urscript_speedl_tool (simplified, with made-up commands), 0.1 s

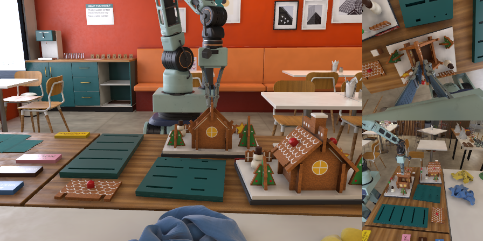R 105 204 1101, 0 100 1, -100 -1 7, 7. Base. Camera 382, 0 24 97, 100 1 0

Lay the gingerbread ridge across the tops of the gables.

speedl(in_tool([0.000, -0.001, 0.005, -0.01, -0.03, -0.02]), a=5)
rq_move(209)
set_base([0.000, 0.000, 0.00])
